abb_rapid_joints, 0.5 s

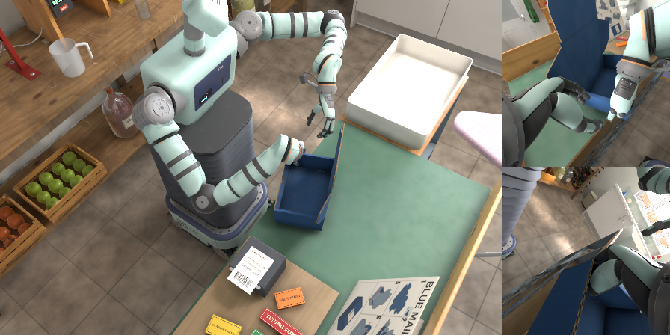R joints 58 26 -33 103 105 -104 -8, 463 1 26, 13 3 -99, -23 97 0, 3, tips 12 27 104, 18 41 105, 4 45 103. L joints 74 64 -48 119 100 -71 84, 478 71 134, -26 -45 -85, -94 33 11, 44, tips 13 -11 104, 17 -67 105, 3 -67 105. Torso joints 189. Base. Camera 884 -719 1175, -38 43 -82, 80 59 -6
T_ROB_R: MoveAbsJ [57.6,26.3,-33.1,102.6,105.3,-104.3,-8.0], vmax, fine, tool0;
T_ROB_R: g_MoveTo 3.5;
T_ROB_R: Set_thumb [12.1,26.9,103.5];
T_ROB_R: Set_index [18.0,41.4,105.2];
T_ROB_R: Set_middle [4.2,44.6,102.5];
T_ROB_L: MoveAbsJ [73.6,63.9,-47.9,119.3,100.4,-71.5,83.5], vmax, fine, tool0;
T_ROB_L: g_MoveTo 43.7;
T_ROB_L: Set_thumb [12.7,-11.2,104.4];
T_ROB_L: Set_index [17.4,-67.5,105.2];
T_ROB_L: Set_middle [3.2,-67.5,105.4];
Set_torso [188.7];
Set_base [0.0,0.0,0.0];

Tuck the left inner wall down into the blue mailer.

T_ROB_R: MoveAbsJ [57.6,26.2,-33.1,102.6,105.3,-104.3,-8.1], vmax, fine, tool0;
T_ROB_R: g_MoveTo 0.0;
T_ROB_R: Set_thumb [19.2,63.0,83.5];
T_ROB_R: Set_index [14.0,14.7,88.3];
T_ROB_R: Set_middle [4.2,36.8,98.5];
T_ROB_L: MoveAbsJ [80.9,59.6,-52.1,119.8,97.8,-80.3,75.4], vmax, fine, tool0;
T_ROB_L: g_MoveTo 43.9;
T_ROB_L: Set_index [17.4,-68.1,105.3];
T_ROB_L: Set_middle [3.2,-67.3,105.4];
